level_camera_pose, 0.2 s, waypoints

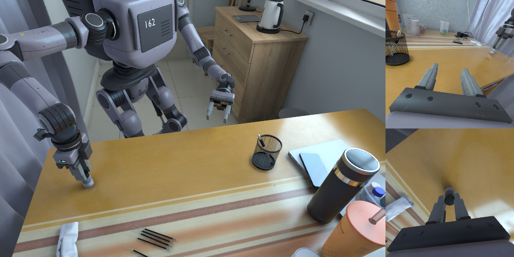R -316 561 423, 0 100 -1, 6 1 100, 24. L 110 548 689, -27 21 -94, -96 -1 27, 56. Camera 624, 2 66 75, 100 -3 0
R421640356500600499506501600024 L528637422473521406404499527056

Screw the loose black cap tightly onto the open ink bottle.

R421640356500600499507501600050 L528637422473521406404500527056
